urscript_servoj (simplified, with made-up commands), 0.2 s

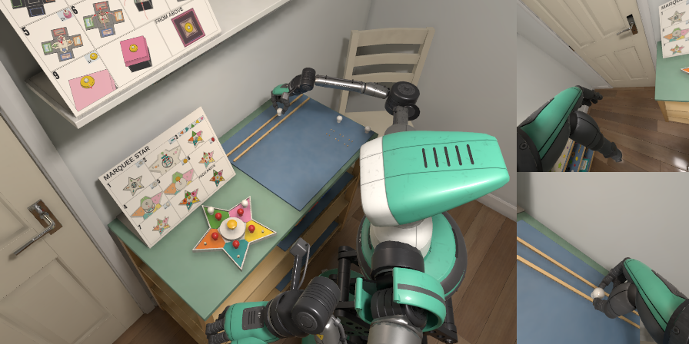R joints 101 101 -86 102 70 -61 36, 469 -577 118, 1 -1 -100, 86 -50 1, 10, tips 15 28 125, 15 61 126, 6 45 63, -10 42 56, -22 41 51. L joints 138 77 -66 107 92 -115 37, 382 371 427, 0 0 -100, -99 -16 0, 96, tips 15 12 123, 21 -106 124, 4 -106 125, -13 -107 122, -28 -104 102. Torso joints 181. Base. Camera 317 569 1158, 13 -61 -78, -98 -20 0
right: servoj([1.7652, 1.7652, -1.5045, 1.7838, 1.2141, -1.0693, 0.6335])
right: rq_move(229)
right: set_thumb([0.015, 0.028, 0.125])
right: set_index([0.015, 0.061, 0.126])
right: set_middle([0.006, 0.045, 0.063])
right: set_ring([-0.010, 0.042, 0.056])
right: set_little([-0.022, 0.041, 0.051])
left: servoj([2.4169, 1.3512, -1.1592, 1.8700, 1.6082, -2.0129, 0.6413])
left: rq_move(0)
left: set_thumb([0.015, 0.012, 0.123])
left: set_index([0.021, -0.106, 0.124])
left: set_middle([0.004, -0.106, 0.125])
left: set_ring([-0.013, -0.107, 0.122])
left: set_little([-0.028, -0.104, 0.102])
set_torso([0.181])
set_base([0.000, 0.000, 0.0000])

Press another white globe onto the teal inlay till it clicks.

right: servoj([1.7548, 1.7631, -1.4941, 1.9032, 1.2037, -1.0884, 0.6669])
right: rq_move(255)
right: set_thumb([0.017, 0.041, 0.121])
right: set_index([0.017, 0.050, 0.122])
right: set_ring([-0.011, 0.042, 0.056])
right: set_little([-0.021, 0.041, 0.051])
left: servoj([2.4160, 1.3522, -1.1596, 1.8709, 1.6081, -2.0114, 0.6412])
